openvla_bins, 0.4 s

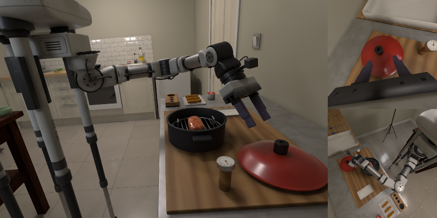R 259 29 494, 41 88 -25, -84 25 -48, 58. Camera 345, -7 -94 -34

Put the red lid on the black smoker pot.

154 142 111 125 114 122 136
